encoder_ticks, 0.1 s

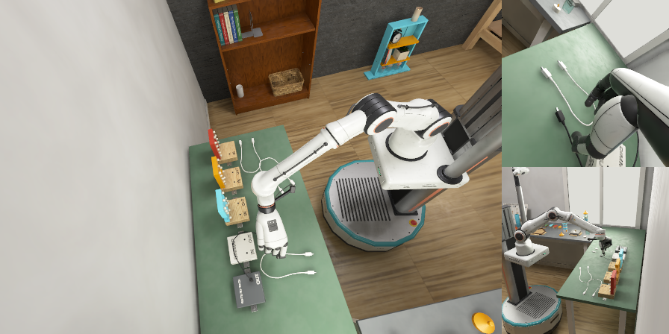R joints -23 53 66 -113 -68 86, 668 420 835, 14 11 -98, -29 95 7, 40, tips 22 24 172, 22 107 171, 9 62 105, -14 57 94, -30 56 85. Torso joints 478. Base. Camera 640 627 1818, 12 -50 -86, -99 -2 -12
1785,2651,2794,766,1275,3027,40,22,24,172,22,107,171,9,62,105,-14,57,94,-30,56,85,478,0,0,2048

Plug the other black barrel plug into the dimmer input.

1791,2646,2801,767,1276,3086,29,23,30,159,24,97,157,9,62,105,-14,57,94,-30,56,85,478,0,0,2048
